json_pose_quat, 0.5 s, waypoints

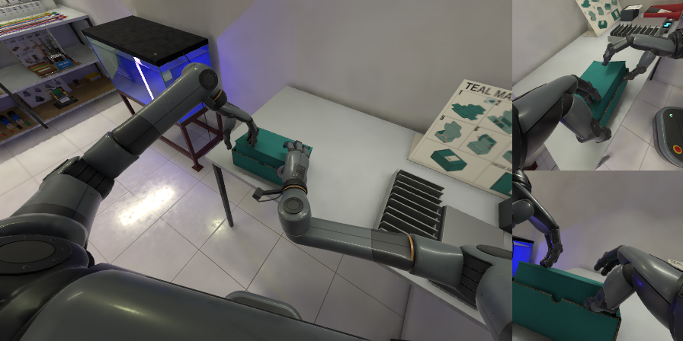R 541 28 907, 69 31 -65, 72 -24 65, 60, tips 17 8 123, 27 85 125, 6 85 125, -16 85 120. L 557 170 927, -35 -9 -93, -58 80 14, 60, tips 17 -8 123, 27 -85 125, 6 -86 124, -16 -85 121. Base. Camera 123 17 1378, 59 14 -79, 23 -97 0
{"right": {"position": [0.541, 0.028, 0.907], "rotation": [0.123, 0.680, 0.603, 0.397], "gripper": 0.060, "thumb": [0.017, 0.008, 0.123], "index": [0.027, 0.085, 0.125], "middle": [0.006, 0.085, 0.125], "ring": [-0.016, 0.085, 0.120]}, "left": {"position": [0.557, 0.170, 0.927], "rotation": [0.181, 0.312, -0.932, -0.014], "gripper": 0.060, "thumb": [0.017, -0.008, 0.123], "index": [0.027, -0.085, 0.125], "middle": [0.006, -0.086, 0.124], "ring": [-0.016, -0.085, 0.121]}, "base": [0.000, 0.000, 0.000]}

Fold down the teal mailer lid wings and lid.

{"right": {"position": [0.524, -0.002, 0.952], "rotation": [0.062, 0.729, 0.595, 0.334], "gripper": 0.058, "thumb": [0.017, 0.013, 0.123], "middle": [0.006, 0.087, 0.125], "ring": [-0.016, 0.085, 0.121]}, "left": {"position": [0.553, 0.171, 0.917], "rotation": [0.183, 0.312, -0.932, -0.015], "thumb": [0.017, -0.009, 0.123], "index": [0.027, -0.084, 0.125], "middle": [0.006, -0.084, 0.124]}}
